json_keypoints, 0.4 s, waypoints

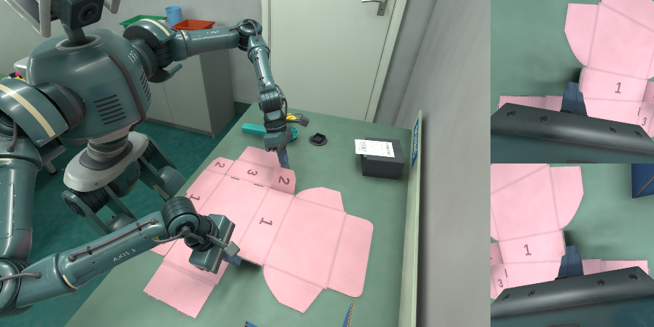R 497 -172 69, 33 25 -91, 7 -97 -24, 0. L 499 178 67, 33 -25 -91, -5 -97 24, 0. Base. Camera 700 -461 676, -35 66 -66, 90 42 -6
{"right": {"points": [457.1, -202.2, 177.6, 496.4, -162.1, 71.0, 497.8, -181.5, 66.2]}, "left": {"points": [459.4, 207.7, 176.6, 498.4, 168.5, 69.7, 499.5, 187.9, 64.8]}, "base": [0.0, 0.0, 0.000]}

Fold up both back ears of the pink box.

{"right": {"points": [464.7, -167.9, 177.0, 494.7, -116.7, 72.2, 496.7, -135.4, 65.6]}, "left": {"points": [468.3, 173.5, 175.1, 497.6, 122.2, 70.2, 499.4, 140.9, 63.4]}}
